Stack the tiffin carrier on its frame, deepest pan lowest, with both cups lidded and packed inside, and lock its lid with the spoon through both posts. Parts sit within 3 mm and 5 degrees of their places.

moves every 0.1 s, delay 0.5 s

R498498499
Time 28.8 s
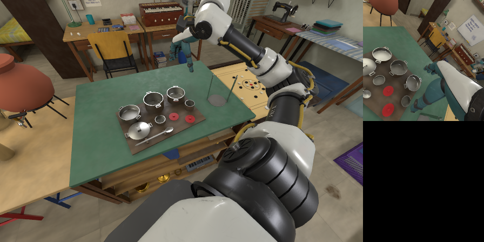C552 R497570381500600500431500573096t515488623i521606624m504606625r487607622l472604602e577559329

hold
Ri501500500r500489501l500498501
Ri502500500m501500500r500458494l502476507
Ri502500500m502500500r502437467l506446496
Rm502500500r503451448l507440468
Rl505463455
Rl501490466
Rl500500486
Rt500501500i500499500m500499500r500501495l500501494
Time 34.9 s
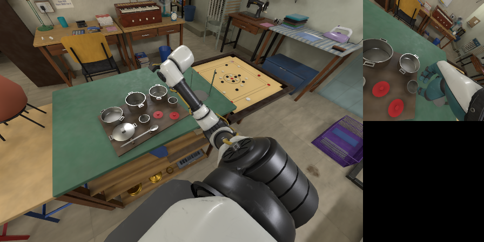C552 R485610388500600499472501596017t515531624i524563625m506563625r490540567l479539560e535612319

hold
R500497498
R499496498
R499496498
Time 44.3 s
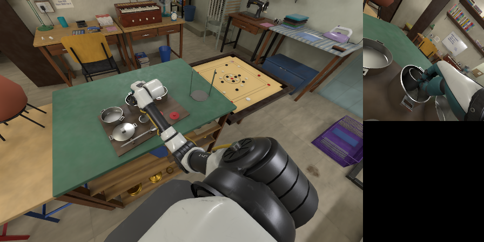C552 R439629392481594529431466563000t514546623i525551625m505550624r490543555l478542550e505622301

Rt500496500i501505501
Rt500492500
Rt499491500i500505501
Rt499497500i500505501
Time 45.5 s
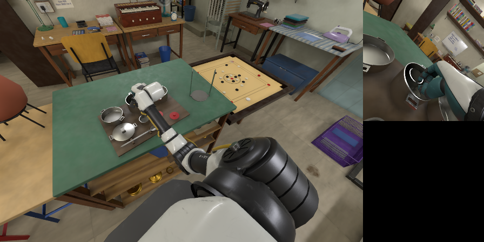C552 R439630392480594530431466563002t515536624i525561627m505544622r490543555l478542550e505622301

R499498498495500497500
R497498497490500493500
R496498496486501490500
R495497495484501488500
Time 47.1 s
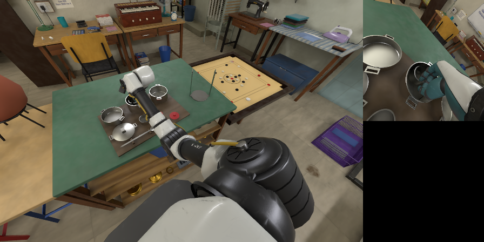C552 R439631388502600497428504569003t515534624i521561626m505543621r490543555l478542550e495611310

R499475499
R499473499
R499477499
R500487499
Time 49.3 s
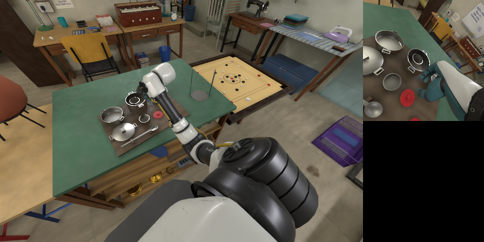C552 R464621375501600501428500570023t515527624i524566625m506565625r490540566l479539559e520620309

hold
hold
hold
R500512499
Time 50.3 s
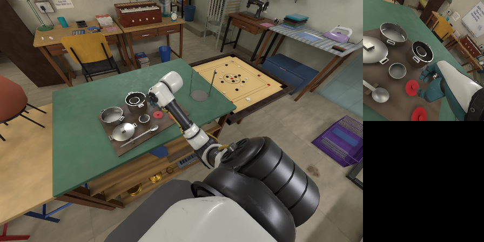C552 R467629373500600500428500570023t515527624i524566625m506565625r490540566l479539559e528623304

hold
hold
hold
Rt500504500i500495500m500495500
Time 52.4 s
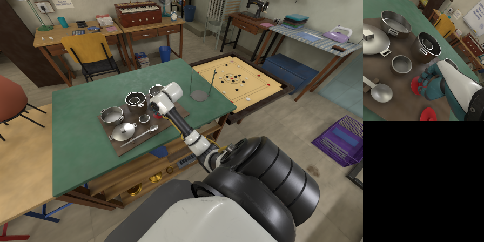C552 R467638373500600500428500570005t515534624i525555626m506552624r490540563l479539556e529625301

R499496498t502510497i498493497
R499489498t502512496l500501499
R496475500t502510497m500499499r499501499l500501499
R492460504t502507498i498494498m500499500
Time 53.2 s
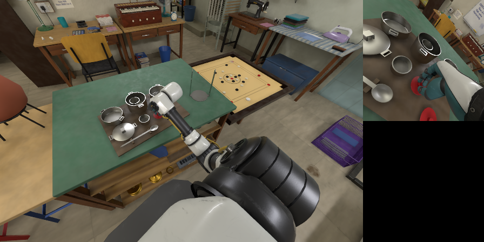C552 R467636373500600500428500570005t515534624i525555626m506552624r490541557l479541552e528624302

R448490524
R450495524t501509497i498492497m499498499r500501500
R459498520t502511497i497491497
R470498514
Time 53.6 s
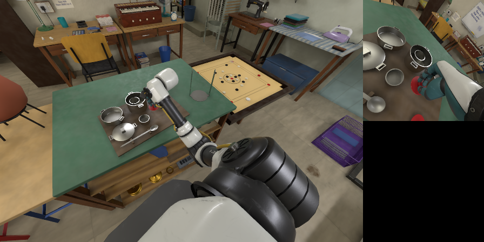C552 R458620378500600500428500570005t515534624i525556626m506552625r490542556l478542551e509617310

R483499507t502512497i498490497m500497499
R493499502501500501500
R499499500
hold
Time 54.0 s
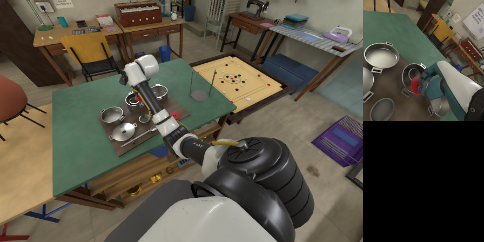C552 R439617387501600499428501570005t515534624i525556626m506552624r490543556l478542551e491606314

hold
Rt503510497m500498499
Rt503508498i497492497m500499500
hold
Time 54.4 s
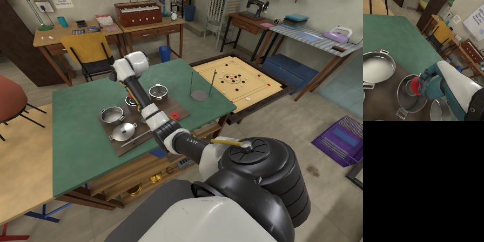C552 R433617390500600500428500569004t514535624i525555626m506552625r490543556l478542551e488604314

hold
hold
hold
R500499499
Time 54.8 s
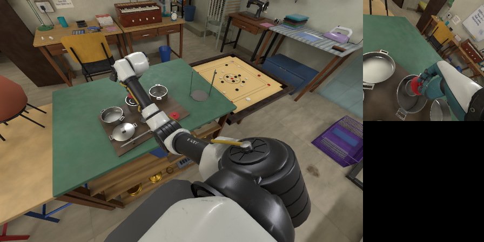C552 R433617391500600500428500570004t514534624i525555626m506552625r490543556l478542551e488604314

hold
hold
hold
R500514498501500500500
R500529498502500501500
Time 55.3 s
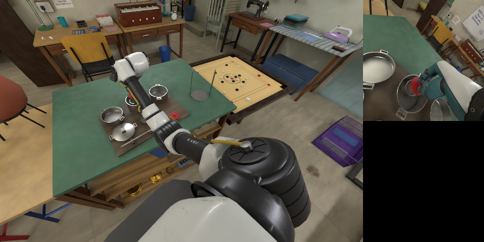C552 R433617391500600500428500570005t514534624i524555626m506552625r490543556l478542551e488604314

R500531498
R500517499
R500506499
R500504498
hold
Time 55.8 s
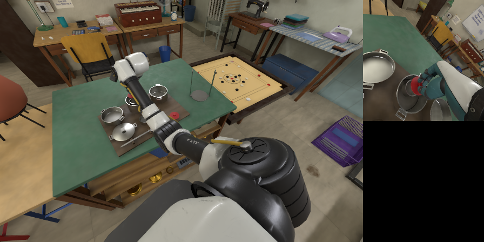C552 R433620391500600501428499570005t514534624i524555626m506552625r490543556l478542551e489606312

Rt503510497i498491497
Rt503512496i497490496
Rt503513496i497489496m500499499
hold
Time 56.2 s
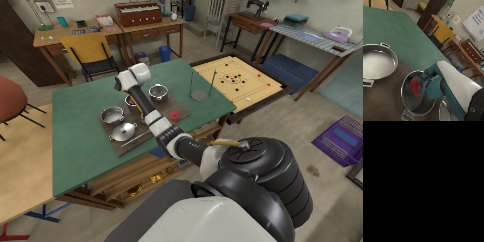C552 R433627391499600502428498569005t514534624i524555626m506551625r490543556l478542551e490608311

hold
R502500498
R503500497
R505499496
R506499495
R507498494
R506498495
R504498496
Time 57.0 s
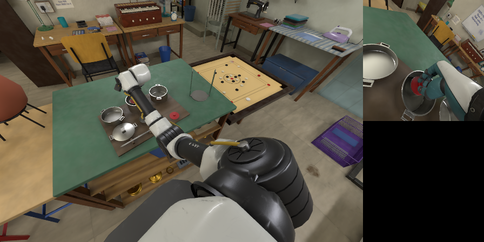C552 R433627391499600502428498569004t514534624i524555626m506552624r490543556l478542551e490609311

R502498497
hold
hold
hold
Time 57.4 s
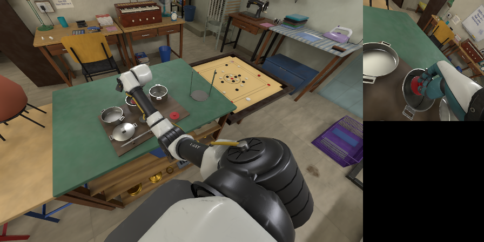C552 R435627389499600502428498570004t514534624i524555626m506552624r490543556l478542551e492610310

hold
hold
hold
Rt500495500i500503500m501503500
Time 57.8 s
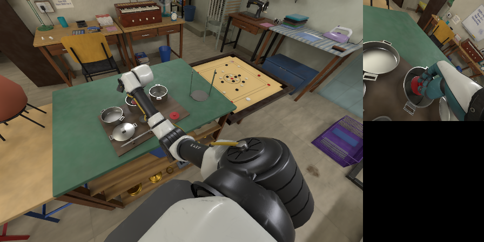C552 R436627389499600502428498570004t514534624i524555626m506552624r490543556l478542551e493611310

hold
Rt501495499i499503500
Rt500494500i500503500m501503500
Rt500497500i500503500m500503500
Ri499503500m499503500
Rt500501500i499503500m499503500
Ri499503500m499503500
Ri499503500m499503500
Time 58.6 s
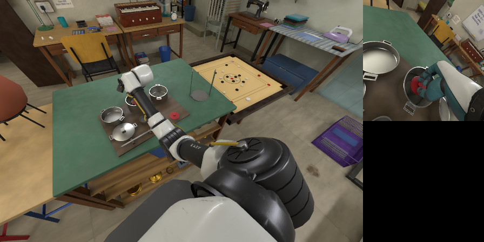C552 R436627389499600502428498570014t515528624i524559626m507555624r490543556l478542551e493611310

Ri499503500m499504501
Ri499503500m499504501
Ri499503500m499504501
Rm499503500
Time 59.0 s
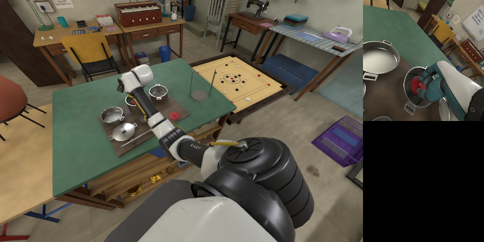C552 R436627389499600502428498570019t515527624i523563626m506559624r490543556l478542551e493611310

R500494499i500500499
R500486499m500501500
R500479499
R500477498
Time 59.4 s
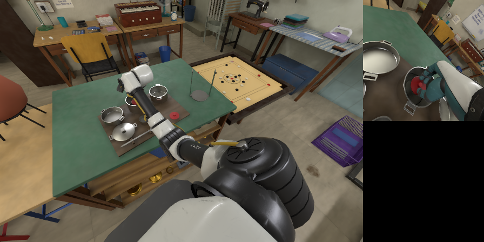C552 R436627389499600502428498569023t515528624i522566626m505564625r490543556l478542551e493611310

R500482498
hold
R500495499
hold
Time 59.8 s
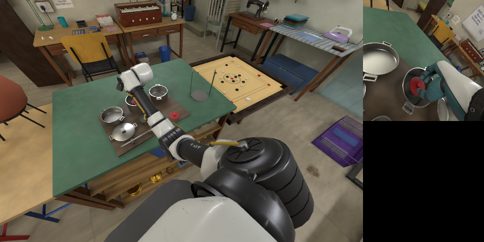C552 R436623389499600502428498569023t515528624i521566625m504566625r490543556l478542551e492609311

hold
Rt500499500i501500500m501501500r500500503l500499501
Ri502501500r500498506l501498505
Rt500487500i501513500m501513500r500499504l500498504
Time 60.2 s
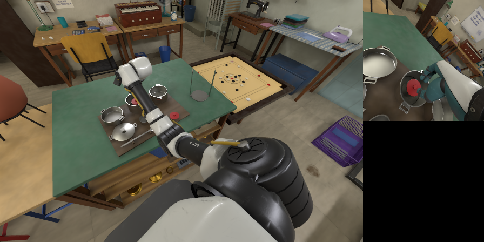C552 R436619389499600502428498570023t515528624i521566625m504566625r490543556l478542551e491608312

Rt500476500i501523500m501524500r500498505l501499506
Rt500467500i500532500m501532500
Rt501474499i500527498m501523500r500498503l500500504
Rt501485498i500515498m500516499r500500502l500500502
Rt500494499r500500502
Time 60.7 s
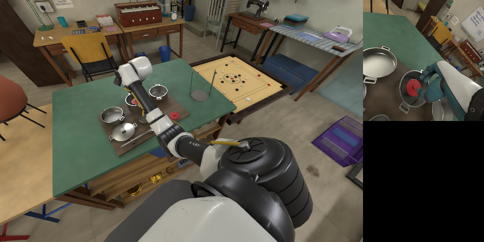C552 R436619389499600502428498570031t515524624i523570625m505569625r490542561l478540554e491608312

Rt500497499
hold
hold
R504498493500499500500t500516501i500489501m500487500
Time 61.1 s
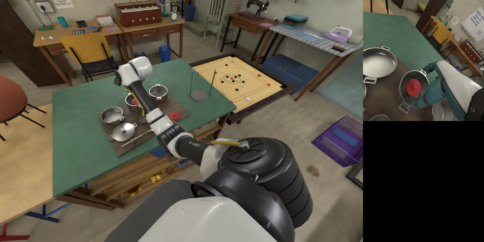C552 R436619389499600502428498570096t515491624i523605624m506602626r490540565l478539559e491608312

R508498486500497500500i500488501
R516498475500494499500t500514501i500488500m500487500
R522497466500491499500t500513500i500489500m500488500
R528497457499489499500t500514500i500488500m500488500
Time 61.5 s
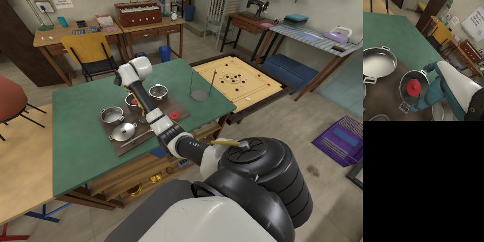C552 R436619389499600502428498570096t515488623i523606624m506606625r490540566l479539560e491608312

R531497454499489500500t500513500i500488500m500488500
R531497454499489500500t500511500i500489500m500488500
R528499458499490499500t500509500i500488500m500488500
R520509468498492499500t500509500i500488500m500488500
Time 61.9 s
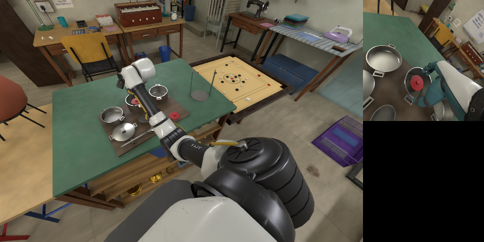C552 R441619381500600502424498565067t515507624i523589625m506589625r490540566l479539560e496613309

R513519478498494499500t500509500i500489500m500490500
R506517489t500503499i500498499m500499499
R502508495t500502500i500496500m500497500
Rt500502500i500498500
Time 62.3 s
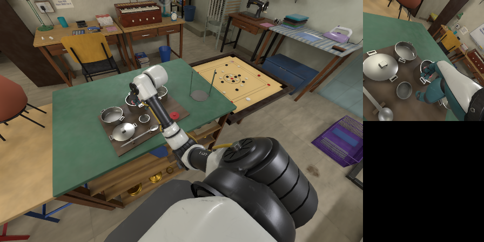C552 R452619365499600502415499553036t515522624i523574626m506573625r490540566l479539560e508621303

Rt501507498i500495499m500495499r500500498l500500498
Rt500501500i500499500m500499500r499500500l501500500
Rt500498500m500501500r500500501l500500501
Rt500501500i500499500m500499500r500500501l500500501
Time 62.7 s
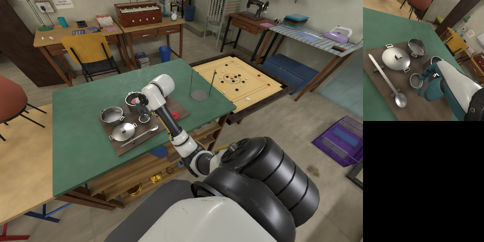C552 R456624359500600500413500549022t515529624i523565625m506566625r490540566l479539560e514625299

Rt500508498i500496499m500496499r500500497l500500498
Rt501511497i499495498m500495498r500500497
Rt499497501i500502500m500502501r500500501l500500501
Rt499493502r500500502l500500502
Rr500500502
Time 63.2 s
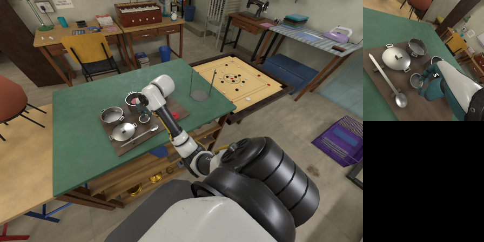C552 R456625359500600500413500549016t515531624i523562625m506563625r490540566l479539560e514625299

R500500499
R500513499
R499526498
R499527498
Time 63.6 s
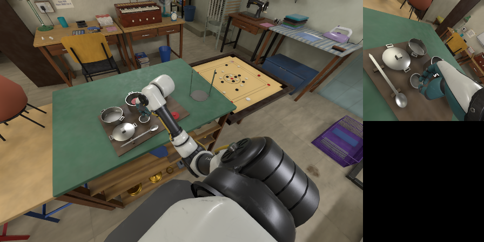C552 R456625359500600500413500549013t515534623i523561625m506562625r490540565l478539559e514625299

R499518498
R500511499
R500508498
R500505499
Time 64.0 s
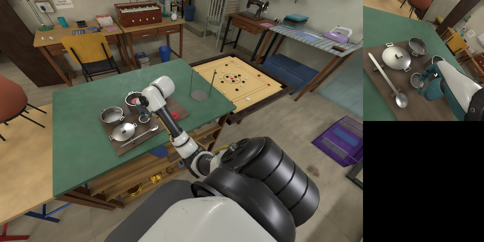C552 R456629359500600500413501549016t515531624i523563625m506563625r490540566l478539560e516626297

R500502499
R500501499
hold
hold
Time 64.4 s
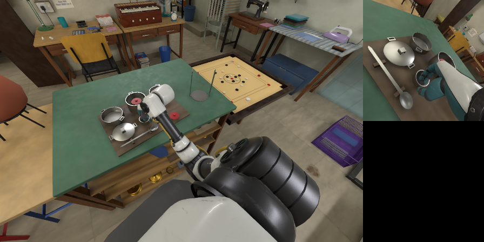C552 R456636359500600500413500549016t515531624i523563625m506563625r490540566l478539560e517627294

hold
Rt500504500i500497500m500495500
hold
Rt500504500i500497500m500495500
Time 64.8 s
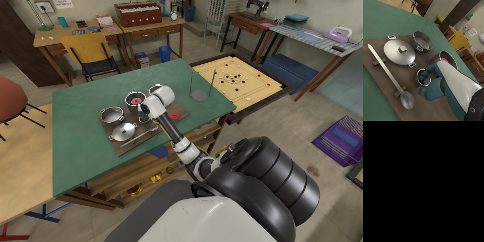C552 R456637359500600500413500549016t515531624i523563625m506563625r490540566l478539560e517628293

Rt500504500i500497500m500495500
Ri500497500m500495500
Rt500504500i500496500m500495499
Rt500499500i500496500m500500499
Ri500498501
Rt501510497i499498499m500495498r500500499l501500499
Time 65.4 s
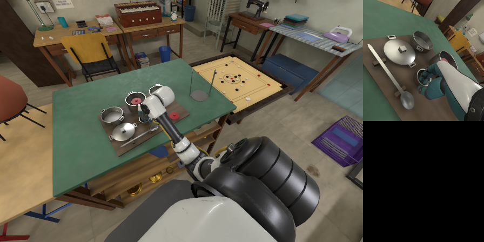C552 R456637359500600500413500549008t515535624i523559625m506557625r490540566l478539560e517628293

Rt502519493i499494496m500490496r500500497l501500497
Ri499494496
Ri499493497m499491496r500500497l501500497
Rr500500497
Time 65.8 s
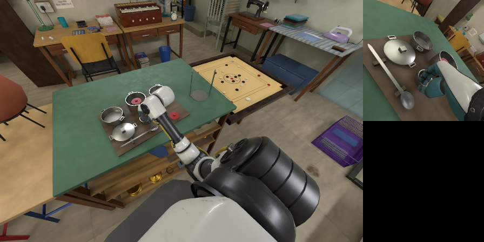C552 R456637359500600500413500549004t515536625i524555625m506554625r490540566l478539560e517628293

Rt501516494r500500497l500500498
Rt501517493m499490495r500500497l500500498
Rr500500497l500500498
Rt501518493l500501498
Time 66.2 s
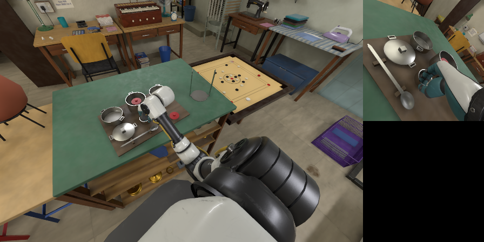C552 R456637359500600500413500549000t516540624i523555624m507553625r490540563l479539557e517628293

R500497499i498492497m498489494r500501498l500501498
R500492499
R500483499
R499468499t501519492i499493497r499501499l500501499
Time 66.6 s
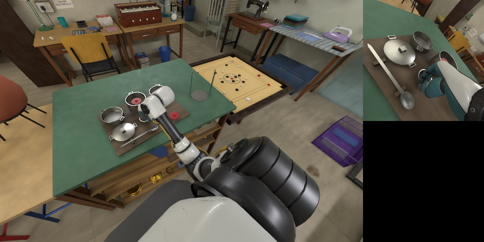C552 R456637359500600500413500549000t516540624i523555624m507553625r490540560l479539554e517628293

R500456500
R501453506501502500500
R503460515501505500500r500502499l500501499
R506473530501510501500
